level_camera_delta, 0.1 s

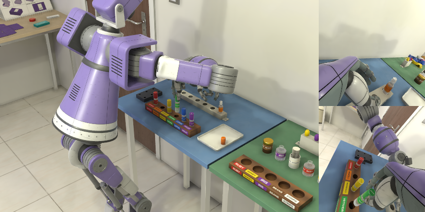R 54 915 1628, 1 100 0, -24 0 97, 10, tips 17 34 124, 25 61 125, 5 58 125, -10 43 56. L 214 982 1724, 24 53 -81, -96 0 -28, 35, tips 14 -22 124, 24 -71 125, 6 -71 125, -10 -40 66. Base. Camera 1868, -2 51 86, 100 3 0

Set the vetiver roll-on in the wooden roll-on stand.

R493511495499492501490t500520492i497485494m500493497r500500500 L500500500500500500501t500501500i500500500m500500500r500500500 B500500500
